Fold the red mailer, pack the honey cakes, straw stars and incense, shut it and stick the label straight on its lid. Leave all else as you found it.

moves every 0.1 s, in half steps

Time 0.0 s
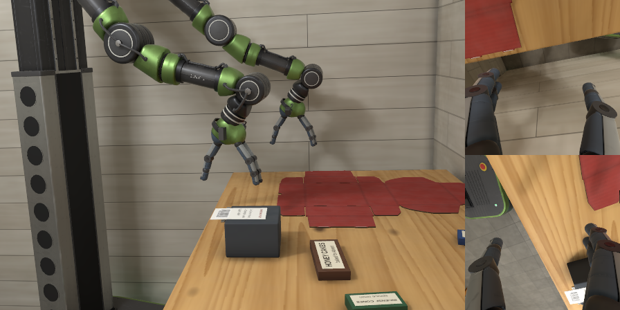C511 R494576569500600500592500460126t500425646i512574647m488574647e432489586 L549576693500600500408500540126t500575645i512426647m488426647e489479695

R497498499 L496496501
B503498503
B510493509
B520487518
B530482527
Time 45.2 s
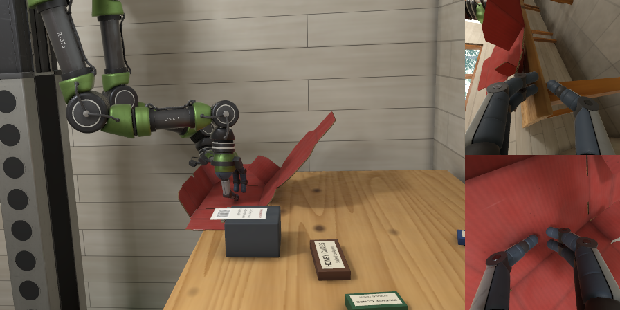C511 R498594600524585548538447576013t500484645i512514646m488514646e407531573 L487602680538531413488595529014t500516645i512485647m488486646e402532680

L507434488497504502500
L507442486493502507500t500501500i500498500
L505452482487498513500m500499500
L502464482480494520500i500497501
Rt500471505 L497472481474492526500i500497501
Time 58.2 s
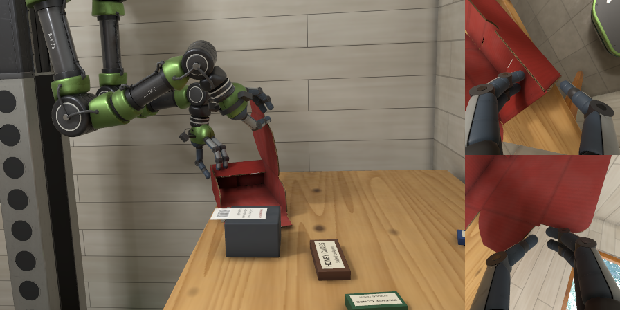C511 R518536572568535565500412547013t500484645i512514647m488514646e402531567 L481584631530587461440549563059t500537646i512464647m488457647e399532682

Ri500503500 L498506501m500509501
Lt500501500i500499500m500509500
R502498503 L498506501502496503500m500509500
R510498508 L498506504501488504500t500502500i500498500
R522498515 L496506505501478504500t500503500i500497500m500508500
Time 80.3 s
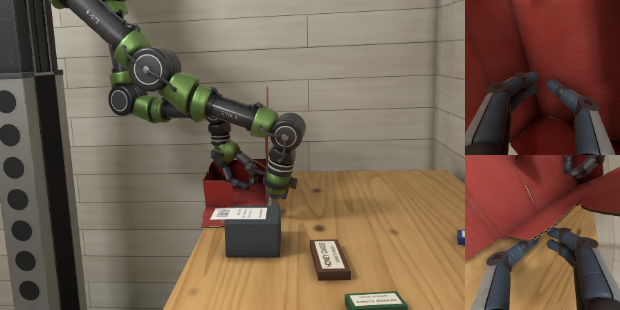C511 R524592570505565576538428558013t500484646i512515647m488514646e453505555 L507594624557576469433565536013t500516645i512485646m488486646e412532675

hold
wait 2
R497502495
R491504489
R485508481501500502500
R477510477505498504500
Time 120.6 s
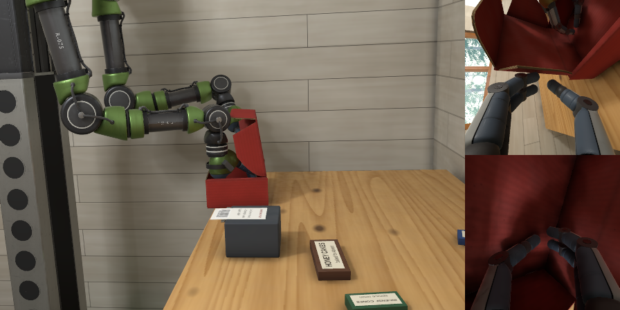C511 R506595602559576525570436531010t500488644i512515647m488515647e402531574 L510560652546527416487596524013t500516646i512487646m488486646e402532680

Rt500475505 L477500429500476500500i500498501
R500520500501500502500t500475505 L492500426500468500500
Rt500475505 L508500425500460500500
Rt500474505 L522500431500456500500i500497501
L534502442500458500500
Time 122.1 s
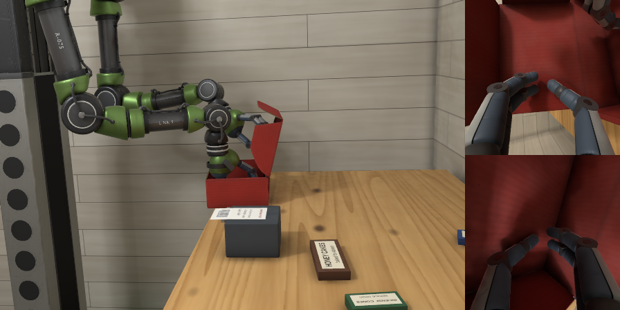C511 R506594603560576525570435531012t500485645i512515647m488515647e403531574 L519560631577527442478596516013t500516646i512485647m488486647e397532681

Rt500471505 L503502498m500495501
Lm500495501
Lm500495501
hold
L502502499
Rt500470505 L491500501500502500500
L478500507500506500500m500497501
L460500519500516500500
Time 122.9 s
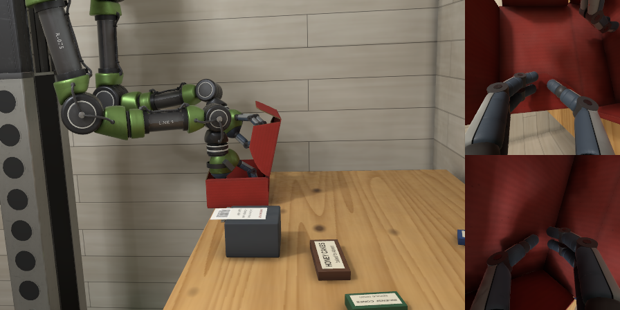C511 R506594603560576526570435531013t500485645i512515647m488515647e403531574 L517560631575527440479596517015t500516646i512485647m488483647e396532682

L449500536500526500500m500499501
R497522499 L449502557501538502500m500500499
R497520499t500469505 L460502574501548502500m500501500
R497512499 L478500586500548500500m500501500
R497504499 L491496592499542498500m500502500
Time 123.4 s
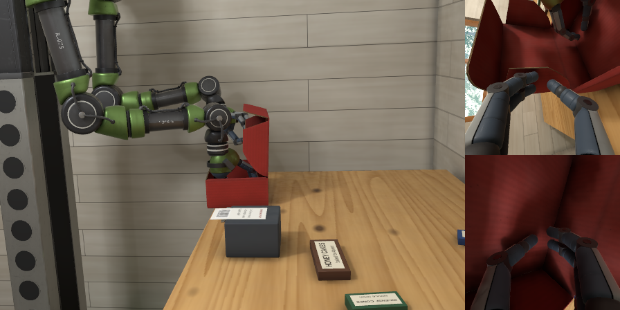C511 R507593603560576526570435531015t500483646i512515647m488515647e403531574 L508560645555528421485596523015t500516646i512485647m488483647e393532680

R496494501 L490490595500530500500
R494486502500502500500t500473503 L482482596500520500500m500502499
R493486512503502493500t500477502 L465476592
R495490522507504488500t500482501 L455472585
R500496540508506480500t500489501 L459478565
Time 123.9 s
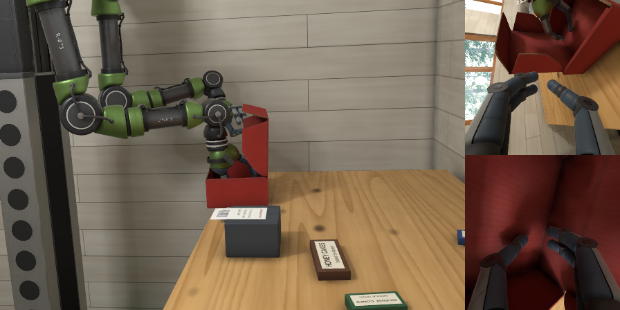C511 R508590605564573526567431528032t500466649i512515647m488515647e401532574 L502555665545527415488596524014t500516646i512485647m488485646e399532679

R508502552511508476500t500495500 L470484546
R515506552511508476500t500501500 L485494524
R526506543510506479500t500505499
R539504530507504486500t500507499
R550502515t500509499
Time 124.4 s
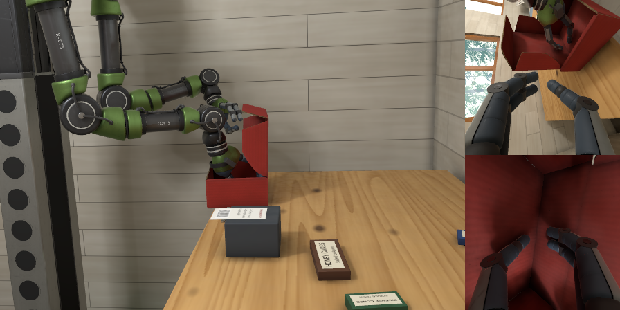C511 R513590614575561527558421521026t500472648i512515647m488514647e400532575 L500554670545527415487596524014t500516646i512485647m488485646e398532678

R561498505t500510498 L497498499
R568498498501500497500t500510498
R574498497t500507498
R576498496
R576498496
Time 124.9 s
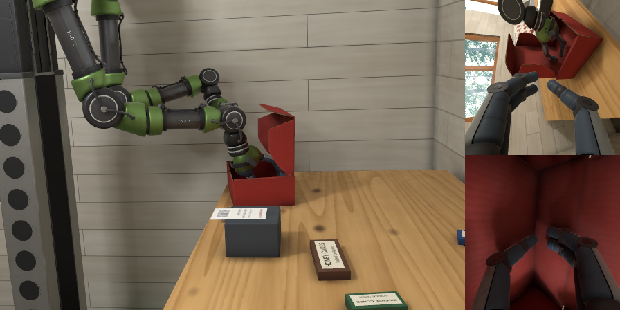C511 R529590614575560527556420520014t500483646i512515647m488514646e414529578 L499554670545527415487596524014t500516646i512485647m488485646e398532678

R576498496
R576498496t500501500
R574498497
R569498496
R560498497
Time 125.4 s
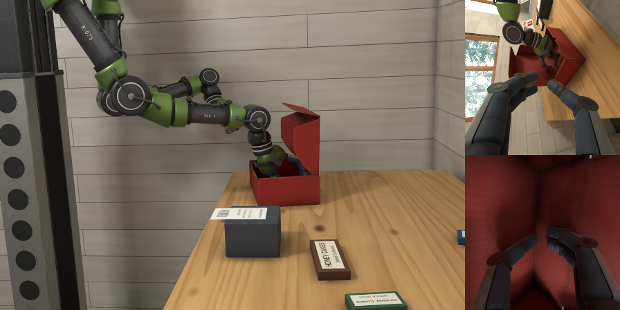C511 R546590613575560527556420520013t500484646i512515647m488514646e431522581 L500554670545527415487596524014t500516646i512485647m488485646e398532678

R541496497
R521498498
R503498498
R494498499
R493498500
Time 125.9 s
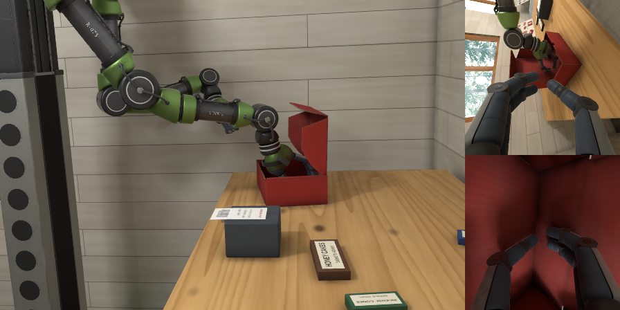C511 R549590613575560527557420520013t500484646i512515647m488514646e437518582 L499554670545527415487596524014t500516646i512485647m488485646e398532678

hold
hold
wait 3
R496496498
hold
hold
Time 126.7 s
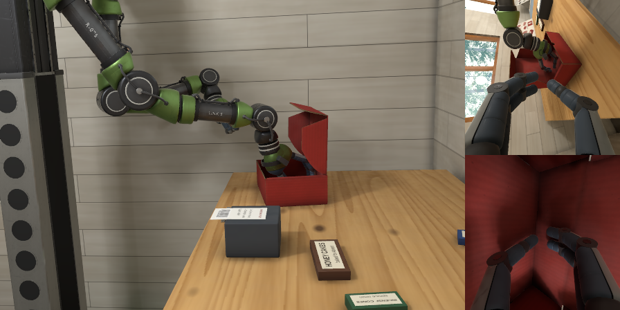C511 R549590613575560527556420520013t500484646i512515647m488514646e436519582 L499554670545527415487596524014t500516646i512485647m488485646e398532678

hold
R495488496 L501500487511498491500
R491472494 L502498475522496479500
R481448489 L499486455539496458500
R468428485 L495468441552496437500
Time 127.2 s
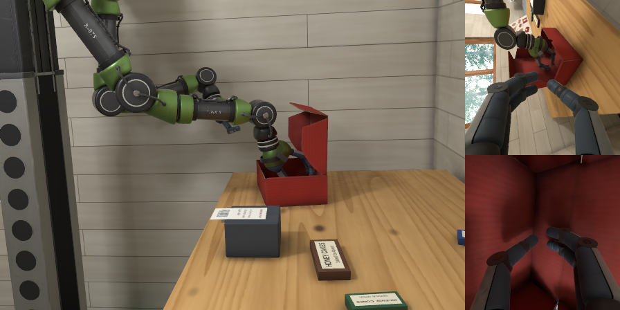C511 R548586613575560527557420520013t500484646i512515647m488514646e433520581 L500554666550531419498594535014t500516646i512485647m488485646e392532676

R450416478 L487440432558498424500
R432410473t500497500i500502500m500503500 L479418435555500421500
R417412468499498498500 L476416449543504431500
R411414470498492497500t500497500i500503500m500504500 L479430464528504448500
R419428474492476491500t500497500i500504500m500504500 L487456480515504468500
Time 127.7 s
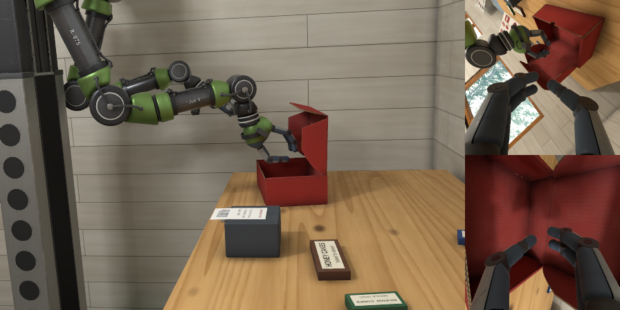C511 R533567607575560527556420522018t500482646i512517647m488517647e417528577 L497540654565529430540565564014t500516646i512485647m488485646e369526679

R431440483486456483500t500497500i500504500 L493478490
R446460490476432475500t500495500i500505500m500504500
R454476492467416469500
R453488487458406465500t500495500i500505500m500505500
R447496482453404464500
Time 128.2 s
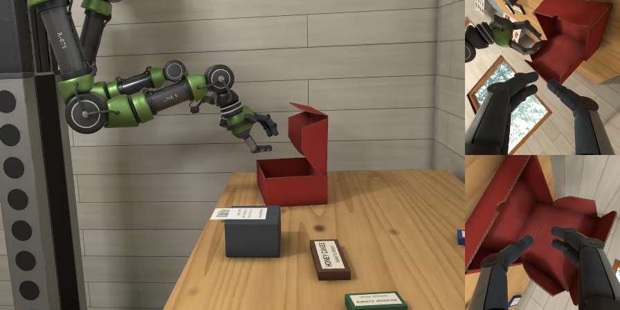C511 R521559605565555553521420557030t500476646i512523647m488522647e404531573 L497537653566527430545560566014t500516646i512485647m488485646e366525680

R444502472446406466500t500495500i500506500m500506500
R441508462441408469500t500497500i500503500m500504500
R440514449435412471500t500494500i500506500m500506500
R442518437432414473500t500497500i500503500m500503500
R443520427429420475500t500494500i500506500m500506500
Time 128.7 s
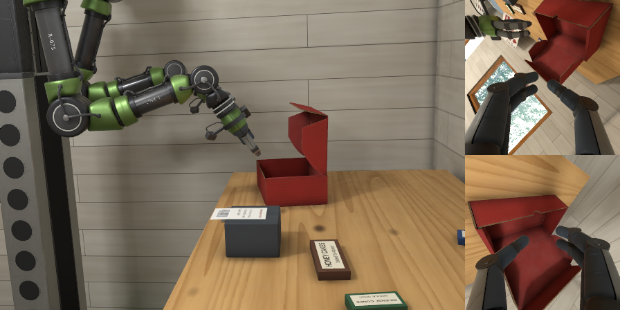C511 R509560598540567562462450578043t500470646i512529647m488529647e395532571 L497537653566527430545561566014t500516646i512485647m488485646e366525680

R449516426430428477500t500497500i500503500m500503500
R460512435441444483500t500489500i500511500m500511500
R472508449456460488500t500483500i500517500m500517500
R485504469476476492500
hold
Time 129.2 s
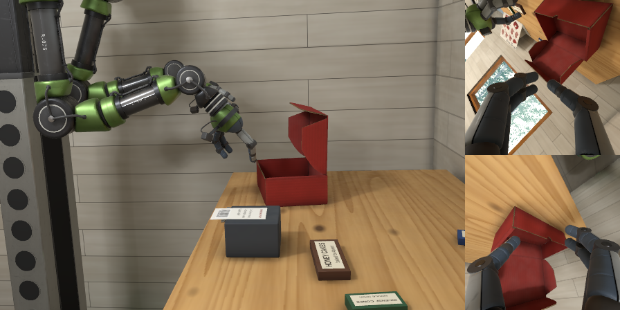C511 R500564583525587542423492564076t500453646i512546647m488546647e388532571 L497537653566527430545561566014t500516646i512485647m488485646e366525680

hold
hold
Rm500501500
hold
hold
R498500501
R498500504
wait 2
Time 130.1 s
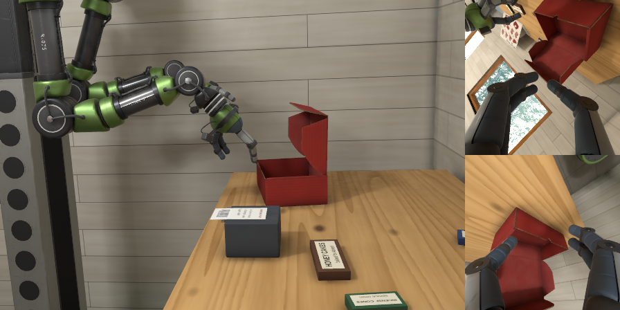C511 R500564583525587542422493562082t500450646i512549647m488549647e387532571 L497537653566527430545561566014t500516646i512485647m488485646e366525680

hold
hold
B502496501
B505488503
B508479505
B511471507
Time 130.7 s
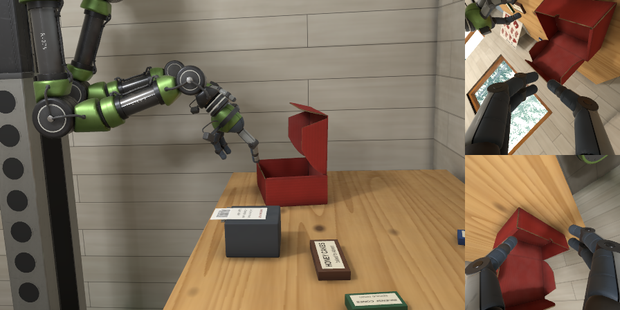C511 R501564580525587542422493562082t500450646i512549647m488549647e389532566 L497537650567526431544561566014t500516646i512485647m488485646e367525675

B514463509
B517457511
B519451512
B522446514
B523441515
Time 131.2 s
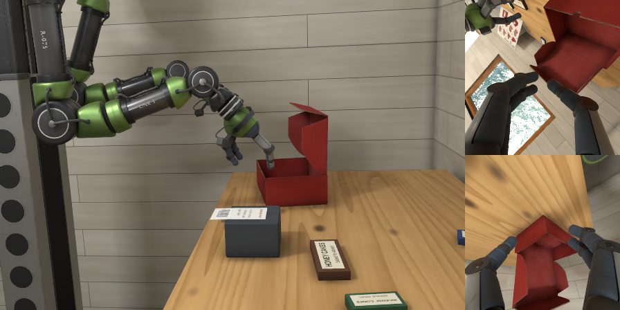C511 R510564559523587543419493558082t500450646i512549647m488549647e398532541 L503537629570527433542561568014t500516646i512485647m488485646e372525649

B525438516
R499500496 B525436516
B526436516
B526436516
B525437516
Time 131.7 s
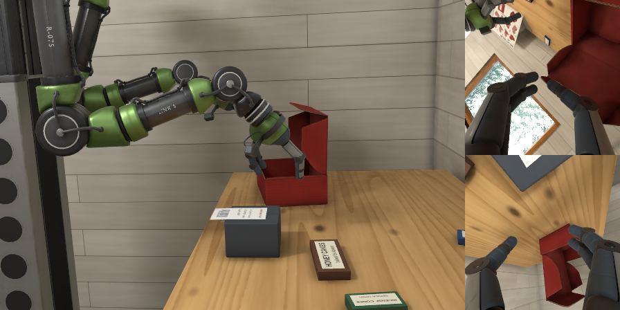C511 R524564531521587544416493553082t500450646i512549647m488549647e413532507 L513537600574527438537560570014t500516646i512485647m488485646e381525613

B524440515
B522444514
B520448513
B518454512
B516460510
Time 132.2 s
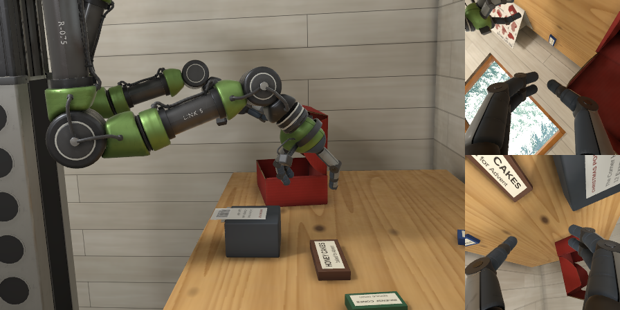C511 R537564508518587546413493549082t500450646i512549647m488549647e428532478 L522537576577527442534560572014t500516646i512485647m488485646e389525582

B513467508
B510475506
B506484504
B503493502
hold
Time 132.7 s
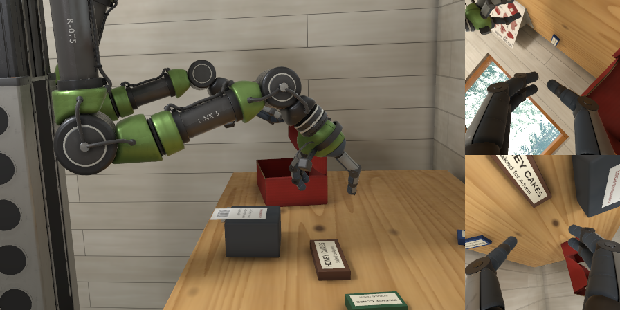C511 R543565499517587546412492547082t500450646i512549647m488549647e434532467 L527537567578527444532560573014t500516646i512485647m488485646e393525570

hold
hold
hold
hold
hold
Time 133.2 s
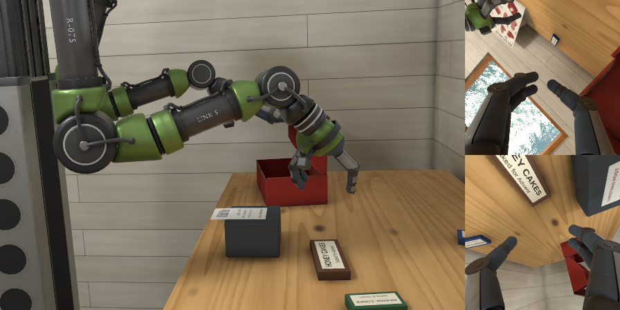C511 R542564500517587546412493547082t500450646i512549647m488549647e434532467 L527537568578527443532561573014t500516646i512485647m488485646e394525571

hold
hold
R497508495491494501500
R494522487482484502500
R490540473464470504500
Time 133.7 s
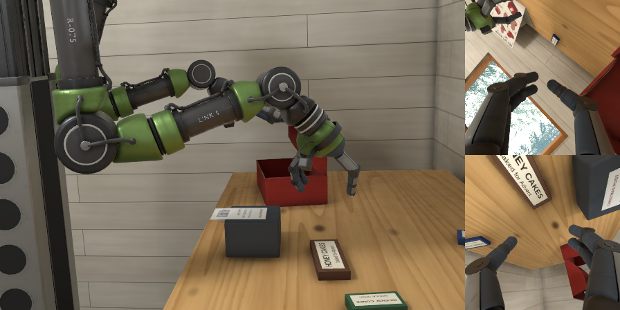C511 R542566499515589542411494544082t500450646i512549647m488549647e435532467 L526537568578527443532561573014t500516646i512485647m488485646e394525570

R488556460451460506500
R488560453444452506500
R487560451443452508500
R490546459452458507500
R493532471464470504500
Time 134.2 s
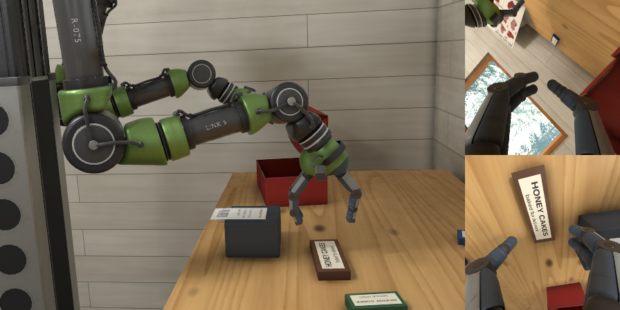C511 R539579489501600508401500514082t500450646i512549647m488549647e437532467 L527537568578527443532561573014t500516646i512485647m488485646e394525570

R496516483479482502500
hold
R498500497
hold
hold
R501508497t500502500i500499500m500498500
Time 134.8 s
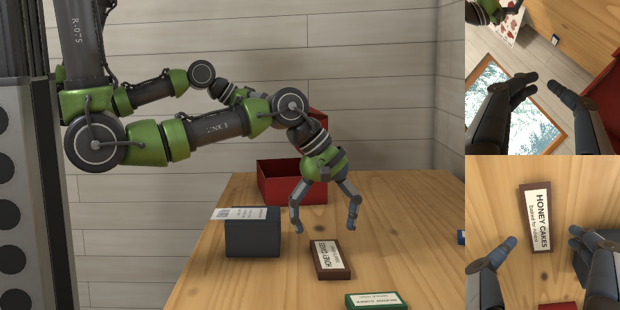C511 R539581486500600499400500506082t500450646i512549647m488549647e438532468 L527537568578527443532561573014t500516646i512485647m488485646e394525570

R502520496t500506500i500496500m500495500
R506536491t500501500i500499500m500499500
R508548490500498500500t500505500i500495500m500495500
R508556490t500500499i500499500m500499500
R504554492t500504500i500497500m500496500
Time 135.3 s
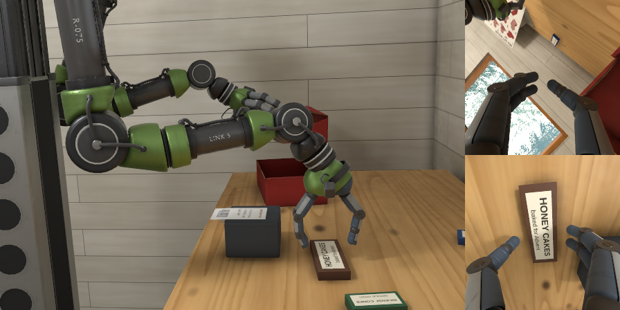C511 R541589485500600499400500505074t500455646i512545647m488545647e439532468 L527537568578527443532561573014t500516646i512485647m488485646e394525570

R501544497t500502500i500498500m500498500
R499532498t500505500i500497500m500497500
R497518499t500503500m500497500
Rt500504500i500497500m500497500
Rt500510499i500492499m500492499
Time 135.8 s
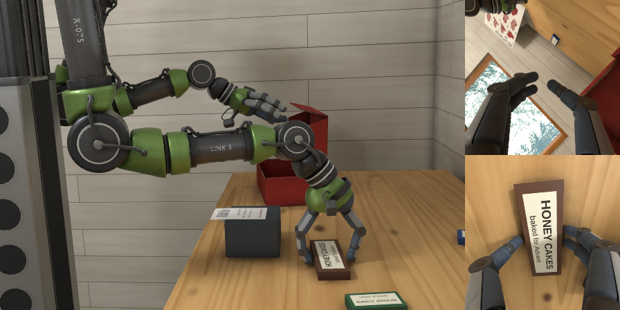C511 R541596484500600500400500505066t500459646i512542647m488541647e439532468 L527537568578527443532561573014t500516646i512485647m488485646e394525570

Rt500502500i500495500m500496500
Rt500504500i500497500m500497500
Rt500499500i500497500m500501500
Rt500506499i500496499m500496499
Rt500512498i500491499m500491499
Rt500516496i500488498m500488498
Rt500515497
Rt500515497i500487498m500487499
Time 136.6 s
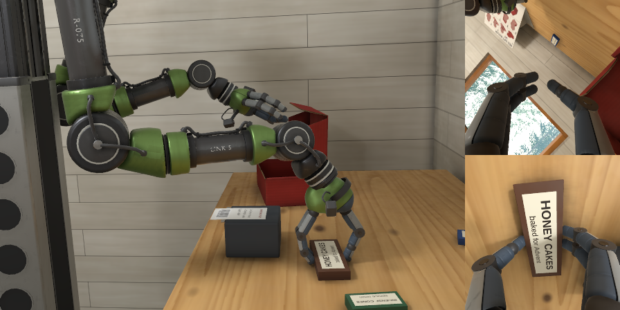C511 R541596484500600500400500505053t500466645i512536646m488536646e439532468 L527537568578527443532561573014t500516646i512485647m488485646e394525570

hold
Rm500487498
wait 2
R498494501
R498482501
R498466501
R496442505
R494422513501502502500
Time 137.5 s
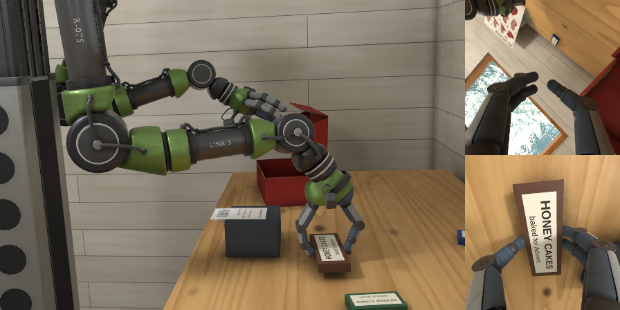C511 R541591484500600499400500505053t500466645i512536646m488536646e439532468 L527537568578527443532561573014t500516646i512485647m488485646e394525570

R487410535499506503500
R479408559499510503500
R468410586498516504500
R458414604501520504500
R449418612501526502500
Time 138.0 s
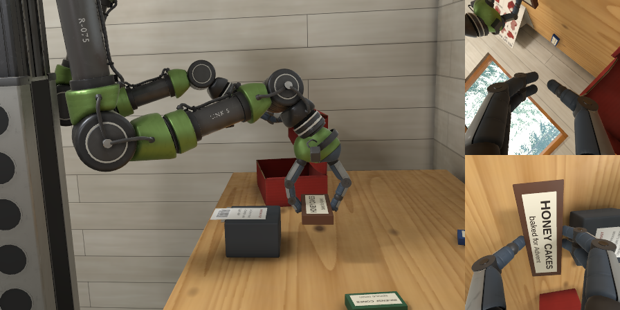C511 R536572498498600499401498513053t500466645i512536646m488536646e441532469 L527537568578527443532561573014t500516646i512485647m488485646e394525570

R442420612502528499500
R431430610503528498500
R424442607507522496500
R416464601507514496500
R413482590507506496500
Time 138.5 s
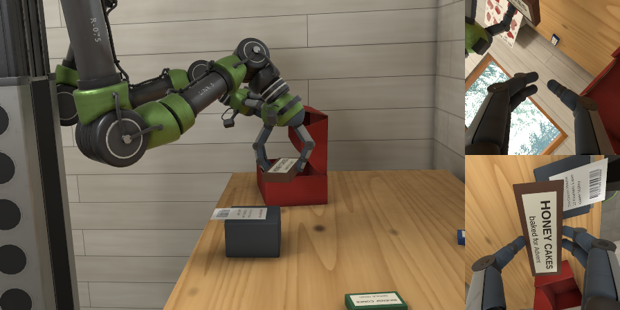C511 R522558522501600502405500531053t500466645i512536646m488536646e443532474 L527537568578527443532561573014t500516646i512485647m488485646e394525570

R424496569505502497500
R441502548
R465502527
hold
hold
